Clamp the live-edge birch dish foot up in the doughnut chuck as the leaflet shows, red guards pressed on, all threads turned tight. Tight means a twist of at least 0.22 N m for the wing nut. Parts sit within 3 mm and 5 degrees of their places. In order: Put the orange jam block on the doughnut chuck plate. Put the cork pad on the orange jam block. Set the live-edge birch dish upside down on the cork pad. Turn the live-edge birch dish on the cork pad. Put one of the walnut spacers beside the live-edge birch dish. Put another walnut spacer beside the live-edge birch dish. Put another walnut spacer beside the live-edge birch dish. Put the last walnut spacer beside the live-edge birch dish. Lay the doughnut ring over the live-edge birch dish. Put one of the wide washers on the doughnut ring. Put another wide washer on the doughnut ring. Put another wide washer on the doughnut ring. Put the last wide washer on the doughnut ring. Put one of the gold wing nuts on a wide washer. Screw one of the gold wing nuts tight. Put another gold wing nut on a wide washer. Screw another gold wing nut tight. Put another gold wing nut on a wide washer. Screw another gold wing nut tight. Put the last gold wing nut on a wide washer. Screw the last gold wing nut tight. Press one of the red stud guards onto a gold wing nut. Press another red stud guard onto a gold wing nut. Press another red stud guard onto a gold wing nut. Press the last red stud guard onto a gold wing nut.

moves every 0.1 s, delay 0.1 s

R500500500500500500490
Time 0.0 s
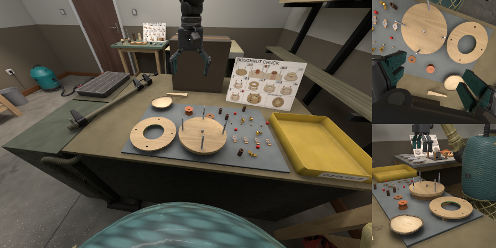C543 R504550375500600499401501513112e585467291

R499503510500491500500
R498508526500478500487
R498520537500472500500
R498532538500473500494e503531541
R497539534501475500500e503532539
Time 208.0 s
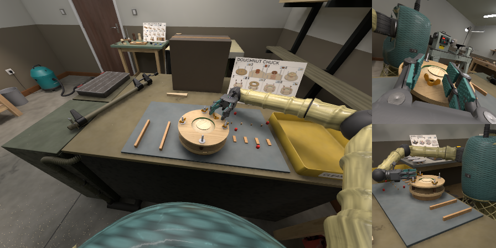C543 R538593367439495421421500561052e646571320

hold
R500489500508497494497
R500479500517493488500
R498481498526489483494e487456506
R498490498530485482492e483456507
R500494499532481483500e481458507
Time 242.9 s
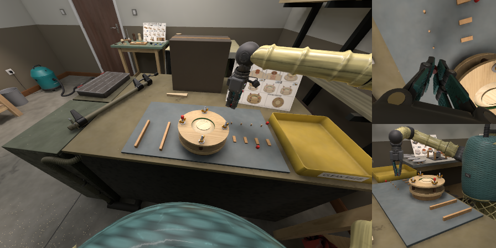C543 R557592383500600501438500421009e650534305

R460481458e491483501
R459483457499501500500e489483503
R459485457e487482504
R459488457e484481505
R458490457e482481506
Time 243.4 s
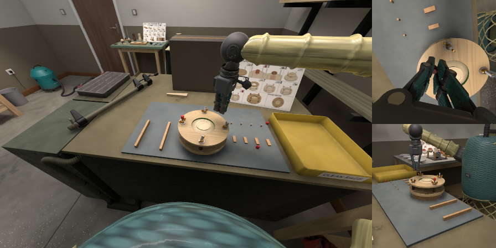C543 R536583360500600501437501422009e644524306

R458493456e480481508
R459496457e478481509
R466503465e480486510
R474509473499501501500e484493510
R482509482e489496507
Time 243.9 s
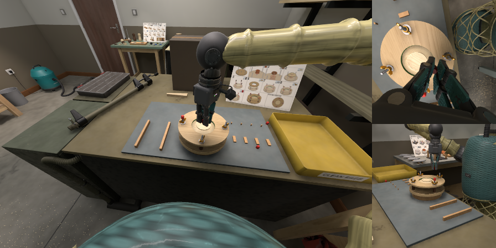C543 R516581339501600501437501422009e633514310

R487506487e491497505
R492503492e495499504
R495502495
hold
hold
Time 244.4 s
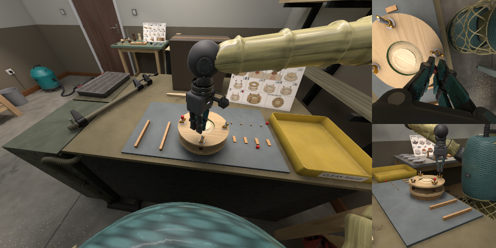C543 R511584333500600500437500423009e629512313

hold
R509503492
R516505485
R513506488
R504507496
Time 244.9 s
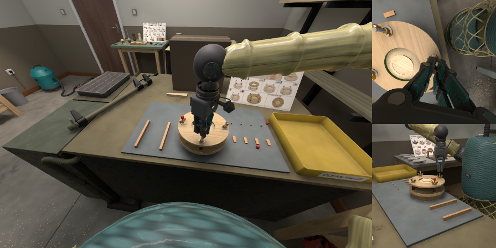C543 R515585330500600500437500423009e632513310

R499506501e500505503
R500504501
R501503500
R500503500
R499503500
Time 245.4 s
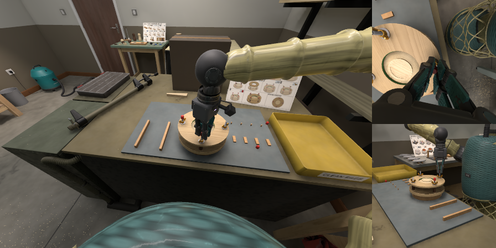C543 R516588330500600500437500423009e633514310

R499503499
R500503499
hold
hold
hold
R499503500
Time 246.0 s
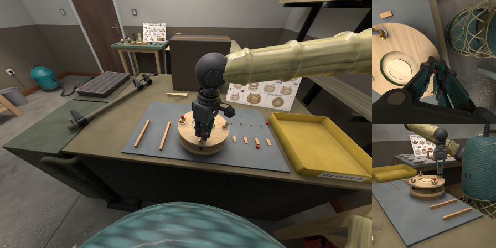C543 R516589329500600500437500423009e633515310

R499506500
R500507500
R499509500
R499510500
hold
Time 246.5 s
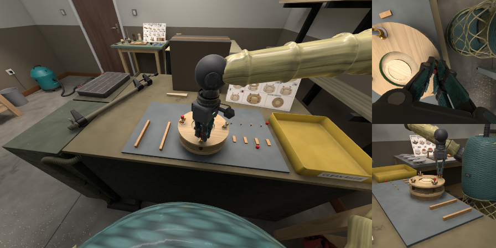C543 R516590330500600500437500423009e633515311

hold
R499504500e501505502
R499499500e501503501
R499498500
hold
hold
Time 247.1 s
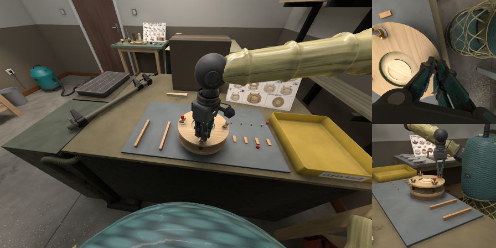C543 R516589329500600500437500423009e633515311

R499498500500500500517
R499499500
hold
R500501500
hold
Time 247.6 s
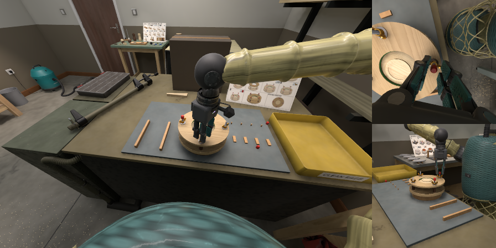C543 R516589329500600500437500423026e633515311

hold
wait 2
R504477500500506500500
R511456501500512500503e510483477
R527455503501519500500e522489467
R543470506500523500503e533498461
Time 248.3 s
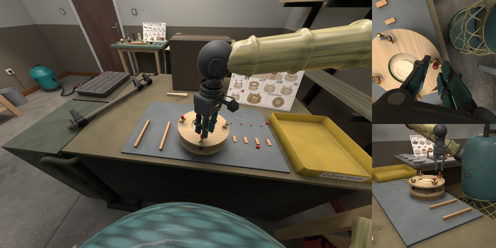C543 R518580330500600500430500429027e635511306

R555486509499524500500e539508458
R558498509500524500500e540517460
R558508508500523499500e539523462
R558516508500522499503e536526464
R556523509500522499500e533529466
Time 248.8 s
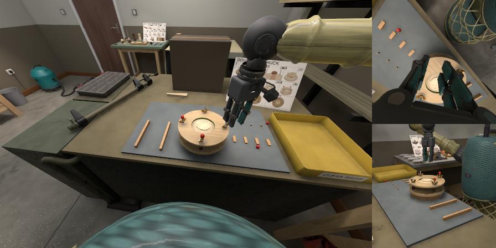C543 R545574334499600500406499465030e655517284

R554527508500521499500e529530468
R551531507500521499500e525530470
R548535507500522499500e523531472
R543541506500522499500e520531476
R538546506500522499500e516529480
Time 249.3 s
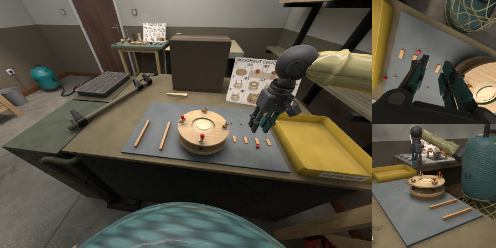C543 R574589338499600500400499505033e671534267

R528548504500522499500e512526486
R518546502500519499500
R508528501501511499500
R502509501501504500500
R499500500
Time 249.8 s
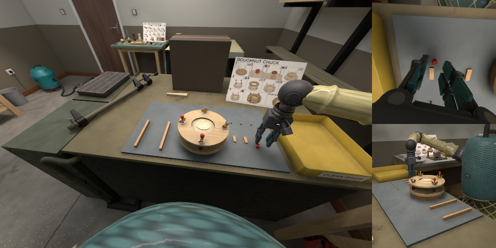C543 R587611340500600500407500538033e677545260

hold
hold
hold
hold
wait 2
R498513500500500500494
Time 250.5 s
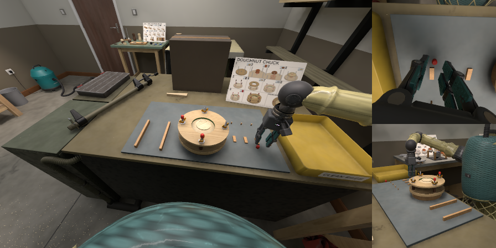C543 R587611340500600500408500538033e677546260

R497526500
R498527500
R499520500
R500510499
R499503500500500499479
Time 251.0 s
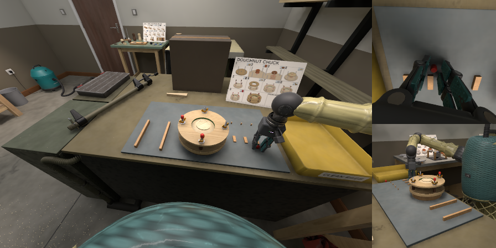C543 R587622340500600500408500538027e677548262

hold
hold
hold
R499499500500500501500
hold
hold
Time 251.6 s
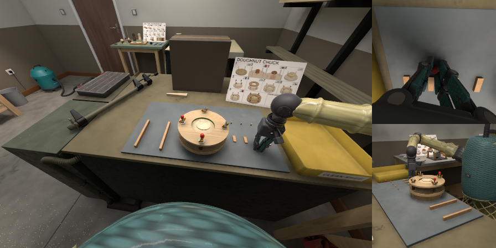C543 R587622340500600500408500538015e677548262

hold
R495478503e498495502
R490457506e495485505
R482445512502501500500e488473513
R474452517e483469524
